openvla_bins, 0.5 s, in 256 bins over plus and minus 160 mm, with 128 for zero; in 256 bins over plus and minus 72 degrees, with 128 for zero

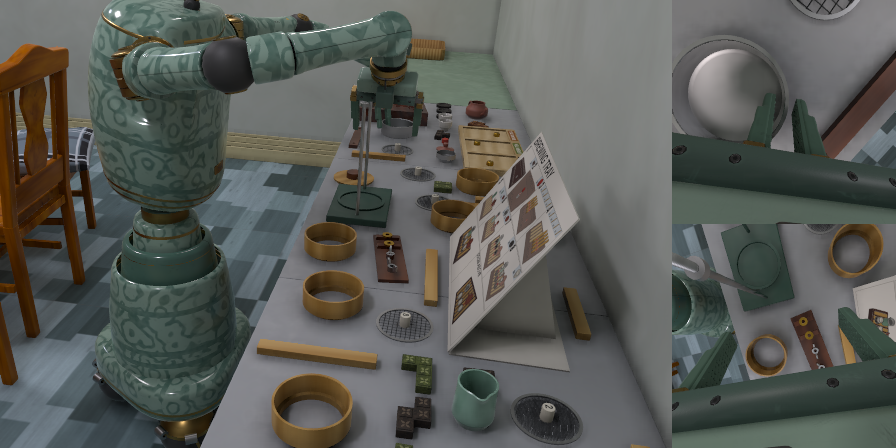R 101 -200 1234, 2 66 75, 98 13 -15, 110. L 159 -330 2012, 8 99 7, -94 10 -32, 20. Base. Camera 618, 4 -90 -44

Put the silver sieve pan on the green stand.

128 128 128 128 128 128 255 128 131 130 128 128 128 0 128 128 128
